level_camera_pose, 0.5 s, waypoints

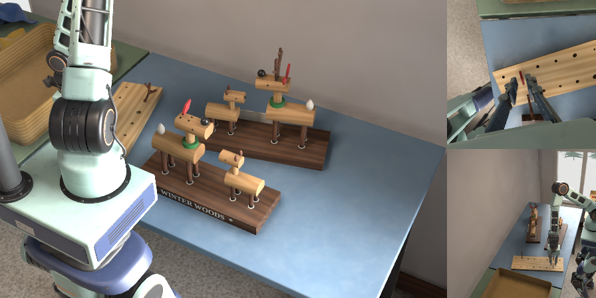R -417 1123 1263, -2 100 2, 30 -2 95, 23. Base. Camera 1208, -1 68 73, 100 2 0
R396781566498600502530498595023 B500500500

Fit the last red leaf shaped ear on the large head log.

R395791566497600503527498596023
